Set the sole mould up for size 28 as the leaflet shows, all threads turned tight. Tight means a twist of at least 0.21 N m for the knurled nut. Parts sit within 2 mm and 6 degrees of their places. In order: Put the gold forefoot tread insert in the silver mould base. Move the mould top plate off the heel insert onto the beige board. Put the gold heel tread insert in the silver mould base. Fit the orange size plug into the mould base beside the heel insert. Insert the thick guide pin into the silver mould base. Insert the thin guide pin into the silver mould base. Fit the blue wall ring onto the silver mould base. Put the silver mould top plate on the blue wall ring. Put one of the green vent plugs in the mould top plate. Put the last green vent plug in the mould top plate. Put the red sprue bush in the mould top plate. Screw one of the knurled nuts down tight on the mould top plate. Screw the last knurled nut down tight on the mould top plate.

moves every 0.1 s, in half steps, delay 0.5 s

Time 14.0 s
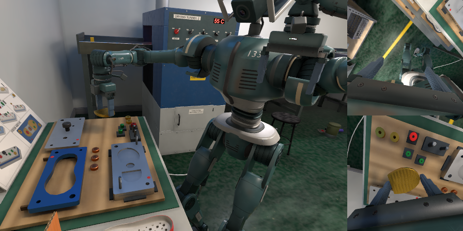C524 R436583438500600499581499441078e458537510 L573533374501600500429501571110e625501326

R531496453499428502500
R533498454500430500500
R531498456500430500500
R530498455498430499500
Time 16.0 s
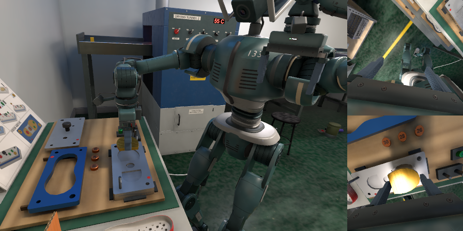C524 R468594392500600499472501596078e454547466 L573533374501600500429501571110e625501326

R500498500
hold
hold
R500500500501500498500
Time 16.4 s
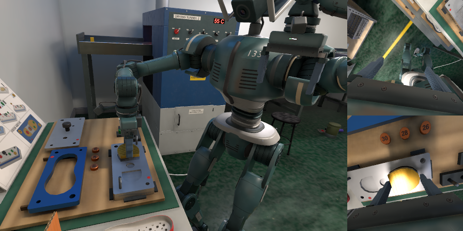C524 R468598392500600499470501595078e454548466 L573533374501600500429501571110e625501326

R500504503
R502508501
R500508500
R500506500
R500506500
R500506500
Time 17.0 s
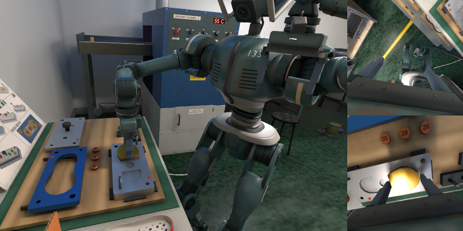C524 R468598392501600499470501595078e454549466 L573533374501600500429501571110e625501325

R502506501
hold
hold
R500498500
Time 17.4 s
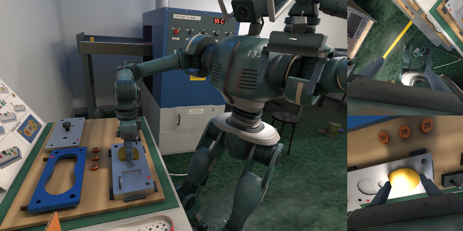C524 R468600392500600499470501596078e454549467 L573533374501600500429501571110e625501325

hold
R500500500500500500510
R500500500500500500507
hold
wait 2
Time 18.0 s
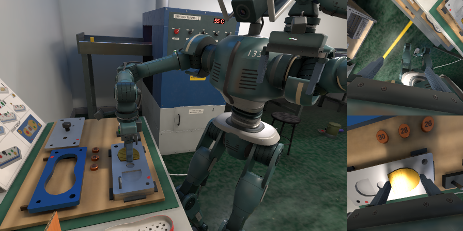C524 R468602392500600499470501596078e454550467 L573533374501600500429501571110e625501325

hold
R500488500
R497470500
R485446507
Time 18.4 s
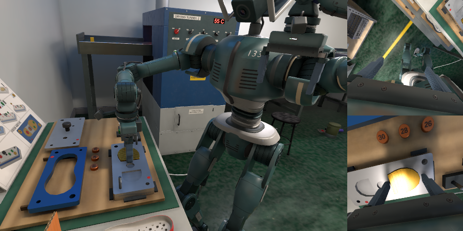C524 R468602392500600499470501596085e454550467 L573533374501600500429501571110e625501325

R470430515500500500463
R445440529
R422460540
R407480547
R406494549
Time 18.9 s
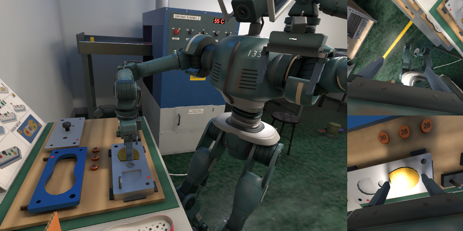C524 R468597392500600499470501595085e454547467 L573533374501600500429501571110e625501325

R406500549
R405500547
R405500547
R405500550
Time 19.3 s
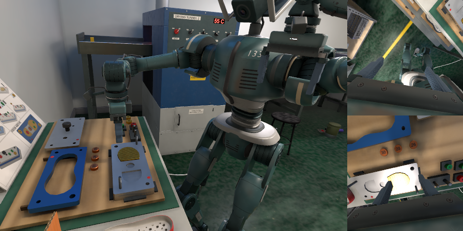C524 R454586399500600499470501595061e451542475 L573533374501600500429501571110e625501325

R405500550
R405500547
R407502547
R414504544
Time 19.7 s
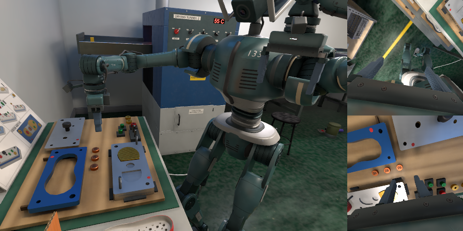C524 R434586410501600499470501595048e451540483 L573533374501600500429501571110e625501325

R427510536
R444516526
R471518513
R489518505
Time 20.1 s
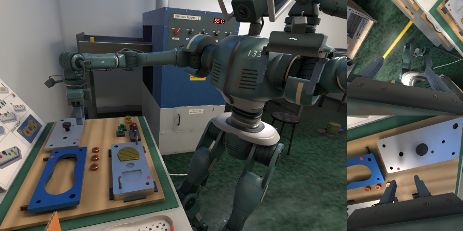C524 R413586420501600499470501595048e451538485 L573533374501600500429501571110e625501325

R497514500
R500508500
hold
hold
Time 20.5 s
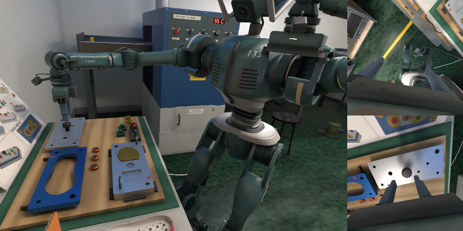C524 R399588428500600499470501595048e451538482 L573533374501600500429501571110e625501325

hold
R501510498
R503520500
R503530500
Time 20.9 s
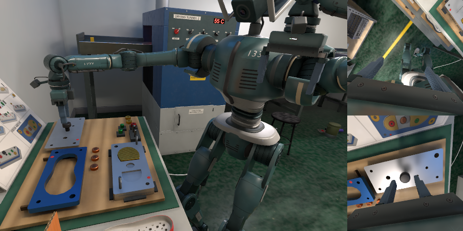C524 R399591428500600499470501595048e451538482 L573533374501600500429501571110e625501325

R500534500
R500530500
R500520500
R500508500
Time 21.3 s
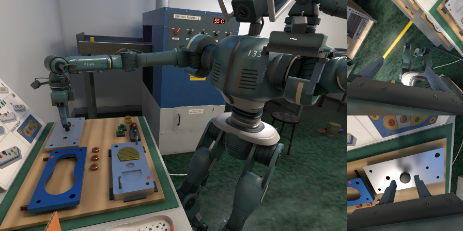C524 R399593428500600499470501595048e451539482 L573533374501600500429501571110e625501325

R500504500
hold
R500500500500500500460
R500500500500500500460
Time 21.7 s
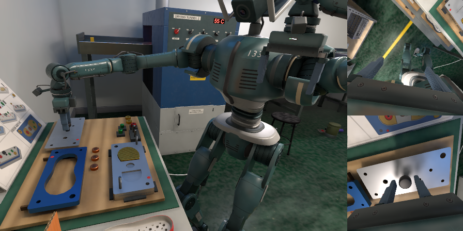C524 R399599428500600499470501595048e452542482 L573533374501600500429501571110e625501325

R500500500500500500460
R500500500500500500464
hold
hold
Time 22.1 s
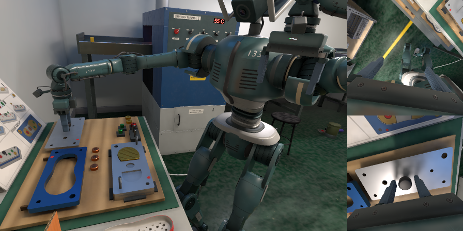C524 R399599428500600499470501595045e452542482 L573533374501600500429501571110e625501325

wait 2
R501486498
R509472501
R540464513
R573468528
R594478537
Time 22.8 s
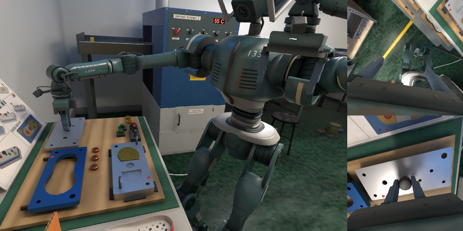C524 R399599428500600499470501595032e452542482 L573533374501600500429501571110e625501325

R598490538498500499500
R584504533
R566514525
R537518514
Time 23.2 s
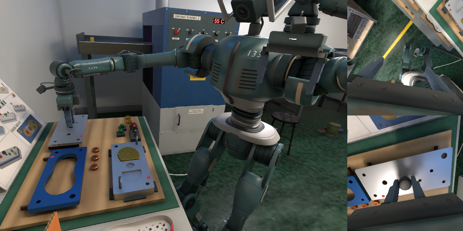C524 R407595431499600500470500595032e452540491 L573533374501600500429501571110e625501325

R512518504
R500510500
R500504500
hold
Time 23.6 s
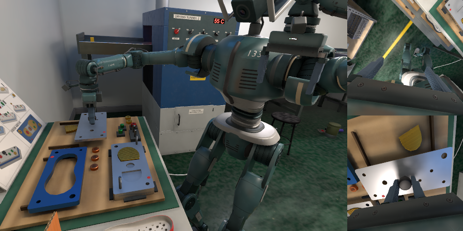C524 R425596437500600499470501595032e456539506 L573532374501600500429501571110e625501325

hold
hold
R500500500
R502506501
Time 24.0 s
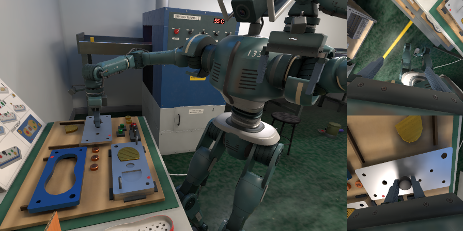C524 R426599438500600499470501595032e457540507 L573533374501600500429501571110e625501325

R502508501502502501500
R502506501
R501504498
R500504500
R500502500
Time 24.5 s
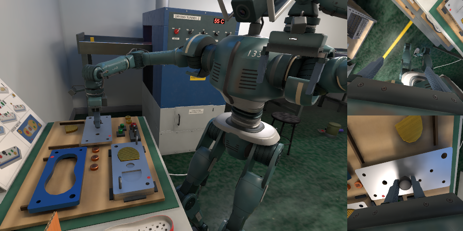C524 R426600438500600499470501595032e457540507 L573533374501600500429501571110e625501326

hold
hold
R502502501500498500510
hold
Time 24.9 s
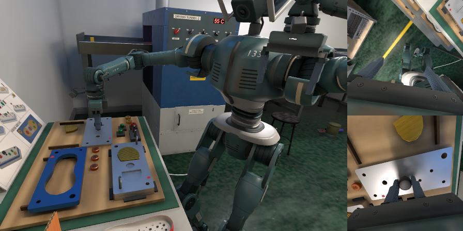C524 R426602438500600500471500596032e457540507 L573533374501600500429501571110e625501325

hold
hold
R500500500
hold
hold
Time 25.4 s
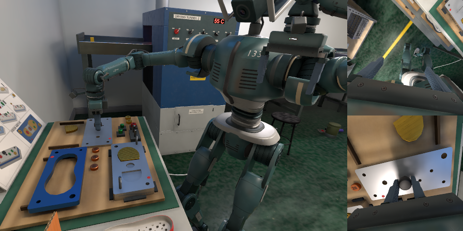C524 R426602438499600499471500596038e457541507 L573533374501600500429501571110e625501325

R500486500
R498468499
R490440500
R476422500
R447426502
R422444503
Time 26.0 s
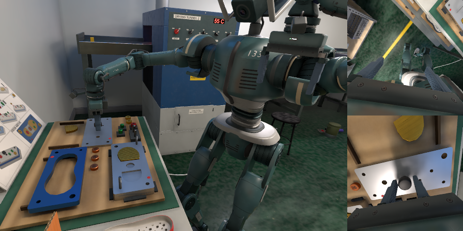C524 R426602438500600499470500595042e457540507 L573533374501600500429501571110e625501325

R406470501
R403492502
R414508503
R433514504
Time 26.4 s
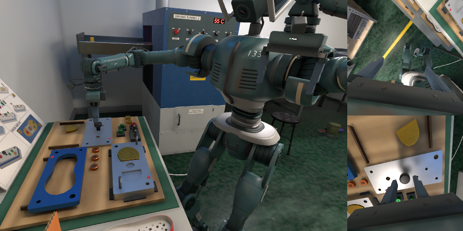C524 R423589438499600499470501595042e456537505 L573533374501600500429501571110e625501325

R459518503
R483520500
R496516499
hold
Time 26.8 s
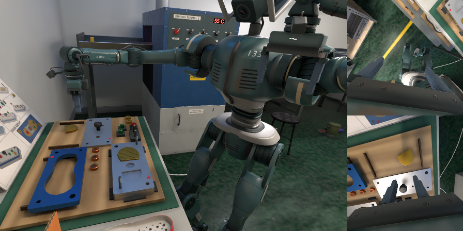C524 R403583439500600499470501595042e452537494 L573533374501600500429501571110e625501325

R500502500
R500502500
hold
hold
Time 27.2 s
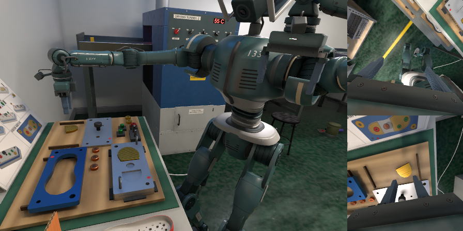C524 R396587439500600499470501595042e452538490 L573533374501600500429501571110e625501325

hold
R501512496500518500536
R501524491500538500500
R501540491500558500500
